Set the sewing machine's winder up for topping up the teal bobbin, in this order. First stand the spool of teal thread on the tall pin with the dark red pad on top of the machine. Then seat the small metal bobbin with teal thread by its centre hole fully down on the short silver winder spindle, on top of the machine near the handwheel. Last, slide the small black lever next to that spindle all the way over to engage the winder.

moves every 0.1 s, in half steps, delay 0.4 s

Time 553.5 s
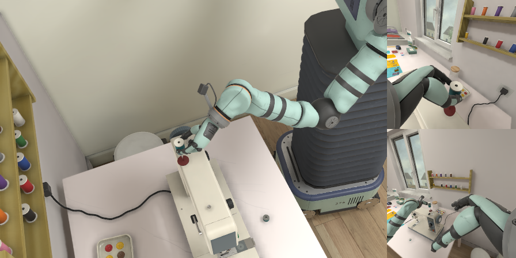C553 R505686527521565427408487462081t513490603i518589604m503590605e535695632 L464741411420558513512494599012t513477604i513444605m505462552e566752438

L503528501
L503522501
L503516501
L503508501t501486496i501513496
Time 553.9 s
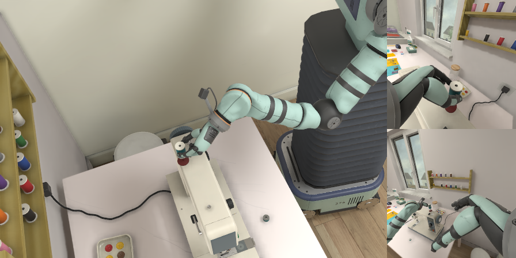C553 R505686527521565427408487462081t513490603i518589604m503590605e535695632 L464747411420558513512494599012t513477604i513444605m505462552e568755439

L503502501t500495499i500505499
Lt500501500i500499500
Lt500501500
Lt500501500i500498500
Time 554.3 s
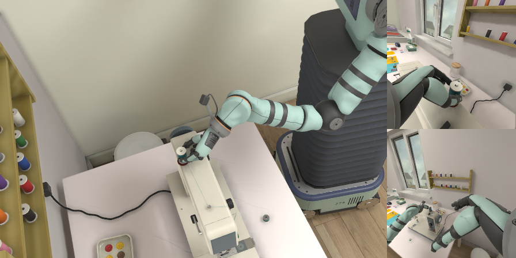C553 R505686527521565427408487462081t513490603i518589604m503590605e535695632 L464753411420558513512494599012t512477604i513444605m505462552e570756439

Lt500502500i500498500
Lt500505500i500496500m500500502
Lm500501505
Lt500503500m500502506
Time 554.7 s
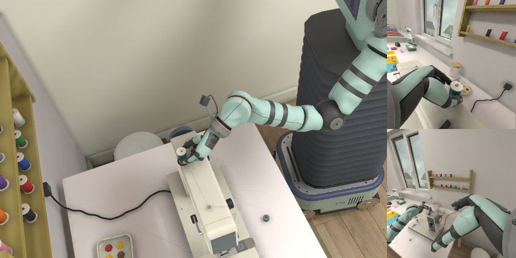C553 R506686528521565427408487462081t513490603i518589604m503590605e535695632 L464753412420558513512494599015t512479605i513442605m505462552e570756439

Lm500501506
Lm500500505
hold
hold
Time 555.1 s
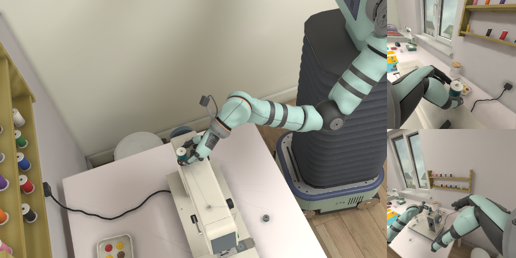C553 R505686527521565427408487462081t513490603i518589604m503590605e535695632 L464753412420558513512494599020t512483605i513438605m505463556e570756439

L520480497t501503500i500496500e508502490
L541464494t501501500i500499500m500500501e519508488
L567462491500498500500e532518494
L589468487498496501500t500499500
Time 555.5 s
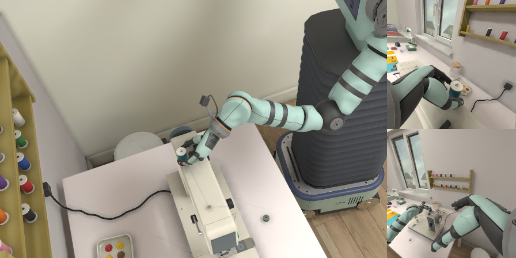C553 R505686527521565427408487462081t513490603i518589604m503590605e535695632 L464753412420558513512494599021t512484605i513438605m505464561e570756439

L598494487498494501500
L600518487499492498500
L600530487499492498500e584536507
L599538486497492499500e595532505
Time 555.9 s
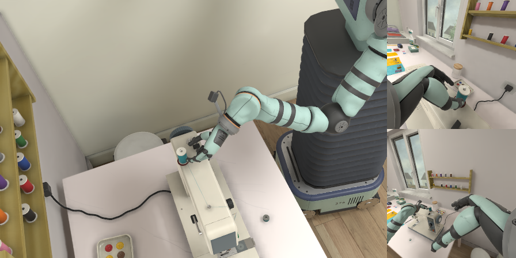C553 R505686527521565427408487462081t513490603i518589604m503590605e535695632 L475747410420558512511495599023t513485605i513436605m505464562e578760438

L594548484497490499500e598528510
L588560486499490498500e597522513
L580568485499492498500
L572574484497490499500
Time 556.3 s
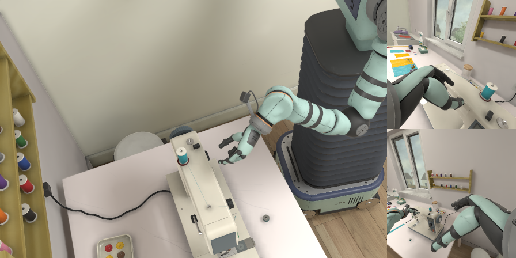C553 R506686527521565427408487462081t513490603i518589604m503590605e535695632 L497751407419558507506496600022t513484605i513437605m505464562e596769440

L564582482498490501500
L558586483500490500500e571498520
L553588483499490498500
L551590483497492499500
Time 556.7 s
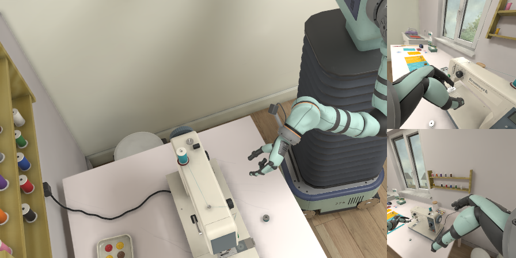C553 R506686527521565427408487462081t513490603i518589604m503590605e535695632 L515765403419559500498498600022t513484605i513437605m505464562e618772444

L546592483497492499500
L540592485497492499500e520500525
L521592489500494500500e506500506
L504586491500496500500e487502494
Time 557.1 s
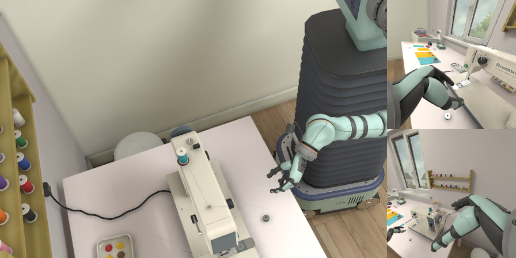C553 R506686527521565427408487462081t513490603i518589604m503590605e535695632 L528785399419559493491499600022t513484605i513437605m505464562e632772449

L495566491e477506498
L492540498
L496518500
hold
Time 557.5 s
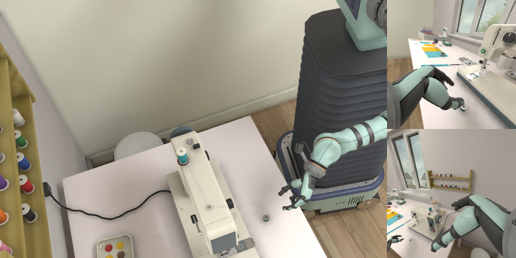C553 R506686528521565427408487462081t513490603i518589604m503590605e535695632 L534806396420559489486500599022t513484605i513437605m505464562e633772451

hold
hold
hold
hold
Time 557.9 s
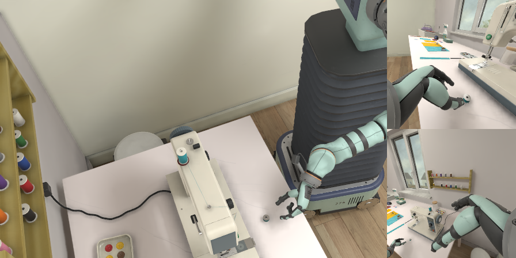C553 R505686527521565427408487462081t513490603i518589604m503590605e535695632 L532815395420559488486500599022t513484605i513437605m505464562e630773452

hold
hold
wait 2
L487510498t500498500i500502500
L472522496t500492499i500508499m500500499
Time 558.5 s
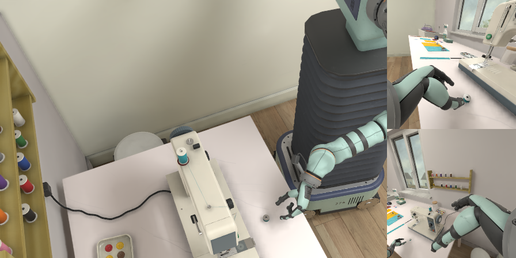C553 R505686527521565427408487462081t513490603i518589604m503590605e535695632 L532815395420559488486500599022t513484605i513437605m505464562e630773452

L466526495t500498500i500502500m500499500
L466526495
L470524497m500500501
L477518498
L489508497
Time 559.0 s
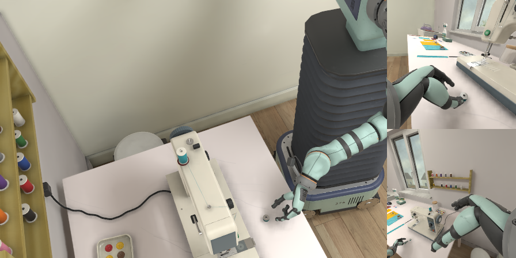C553 R505686527521565427408487462081t513490603i518589604m503590605e535695632 L527819394420559488486500599015t513480604i513441605m505464562e623774452

hold
L501498502
hold
hold
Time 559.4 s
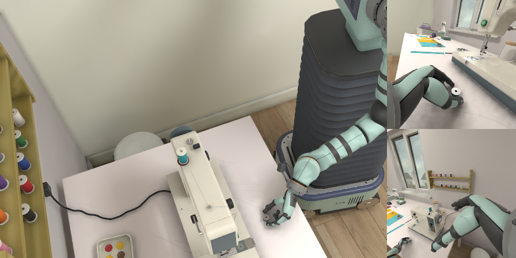C553 R505686527521565427408487462081t513490603i518589604m503590605e535695632 L522824393420559488486500599018t513482605i513439605m505464563e616775452

hold
hold
hold
hold
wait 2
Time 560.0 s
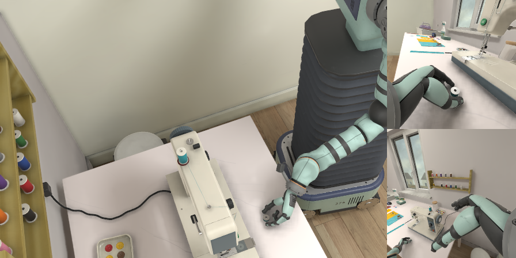C553 R506686527521565427408487462081t513490603i518589604m503590605e535695632 L522824394420559488486500599018t513482605i513439605m505464563e616775453

L502498499t500499500i500501500
L504500500t500498500i500502500
L504502500t500495499i500504499m500500499
L503502501t500499500i500502500
Lt499495499i500504499
Lt500491498i501508498m500500498
Lt500486497i501513497m500500497
L500500500t500487497i501512497
Lt499491497i501509497m500500497e501498490
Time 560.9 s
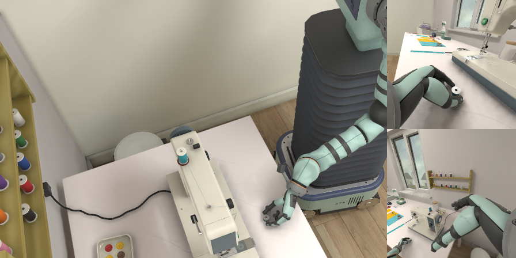C553 R506686528521565427408487462081t513490603i518589604m503590605e535695632 L522824394420559488486500599015t514479604i513441605m505464562e616775453

Lt499490497i501511497
Lt500490497m500500497
Lt500488496i502513496
Lt500487496m500500497
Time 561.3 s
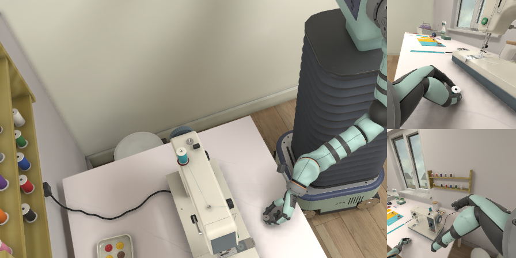C553 R506686528521565427408487462081t513490603i518589604m503590605e535695632 L522824394420559488486500599006t514473604i514447604m505464559e616774452

L502496499
L500478500
L498454501t500490497i501510497m500499498
L496430509t501495499i500506499
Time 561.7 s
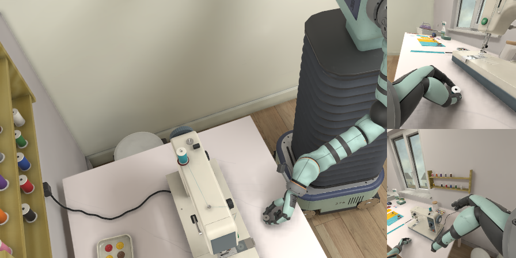C553 R506686528521565427408487462081t513490603i518589604m503590605e535695632 L522824394420559488486500599006t514473603i514447604m505463556e616774452

L489414516i500505499e517496489
L479410527498498501500e506496487
L473412536t501493498i501507498e491500501
L469416541t501491497i501509497e482502502
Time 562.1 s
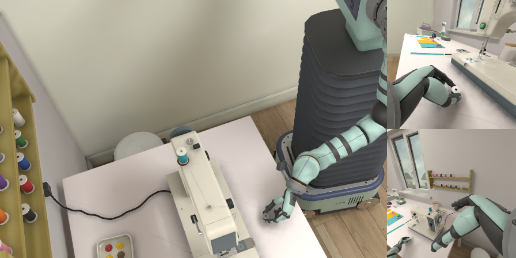C553 R505686527521565427408487462081t513490603i518589604m503590605e535695632 L522818394420559488486500599006t513473603i514447604m505463553e619774451

L467416542t501490497i501510497e475500497
L467416542t501488496i501512496e467500492
L467416542498498501500t500490497i501510497e461498494
L467416542t500492498i501508498e452496495
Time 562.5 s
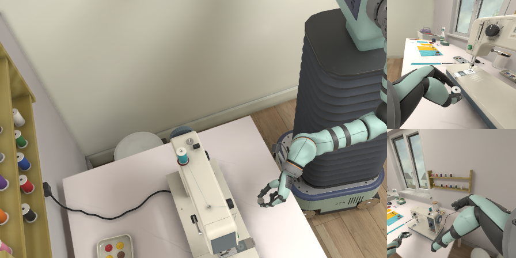C553 R506686527521565427408487462081t513490603i518589604m503590605e535695632 L516799401420559487485501599007t514474604i514447605m505462553e618774450

L465418543t500496499i501504499e445496499
L464420544e438494498
L463420542498498501500e433490502
L459422544t501495499i501506498m500500501e427484503
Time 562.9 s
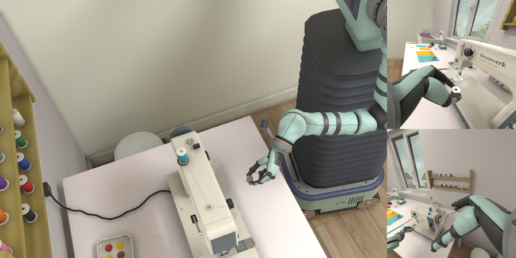C553 R505686527521565427408487462081t513490603i518589604m503590605e535695632 L509780410420559486484501599006t514473604i513447605m505462553e610774449

L456426546e423480505
L447442544e422478515
L441458541500500500500e426476525
L444476528e441478518
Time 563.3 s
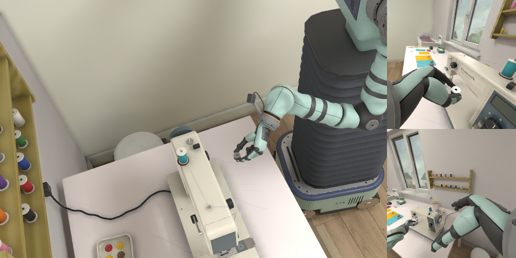C553 R505686527521565427408487462081t513490603i518589604m503590605e535695632 L500763420420558485483502598007t514474604i513446605m505462553e595771449

L452490513e455480507
L462500503t500492498i500507498e468484498
L472504496t500493499i500506499e478486495
L486502497t500494499i500505499m500500499
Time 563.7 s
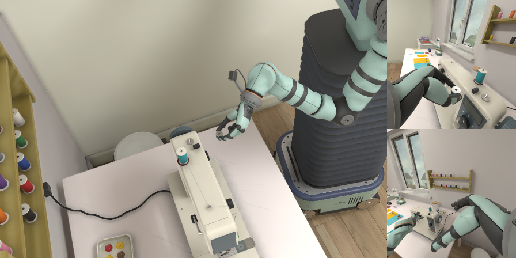C553 R505686528521565427408487462081t513490603i518589604m503590605e535695632 L487752429420559484482502598007t514474604i513447604m505462553e579766453

Li501506499
L502496499
Lm500500501
hold
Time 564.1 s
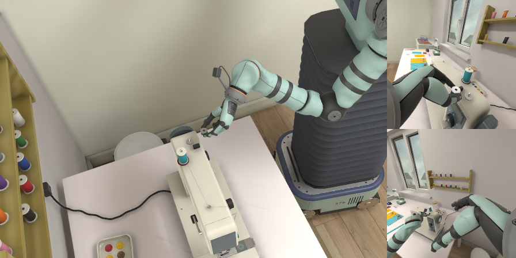C553 R505686528521565427408487462081t513490603i518589604m503590605e535695632 L479752430421559484482502598007t514474604i513446605m506463553e574764453

hold
hold
hold
hold
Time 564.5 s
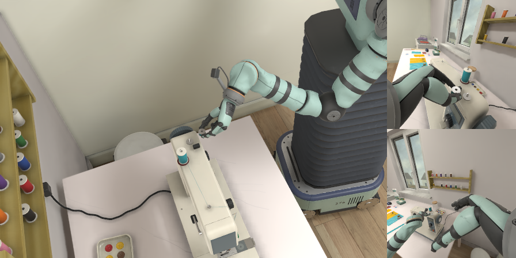C553 R505686528521565427408487462081t513490603i518589604m503590605e535695632 L479752430420558485482502598007t514474604i513446605m506463554e574764453

hold
L503498498
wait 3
L486498497
L471500495
L465502493
L468502494i501507498
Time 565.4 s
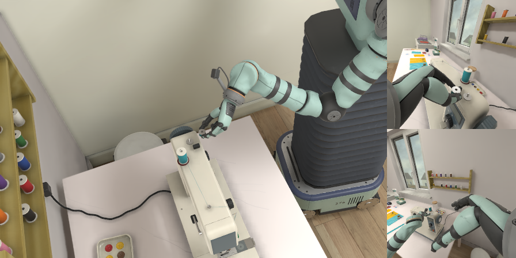C553 R505686528521565427408487462081t513490603i518589604m503590605e535695632 L479752429420558485482502598007t514474604i513446605m506463554e575764453

L478502495500500500500t500492497i501509497m500500499
L488504496t500494498i501507498
L496502498t500495498i501506498
hold
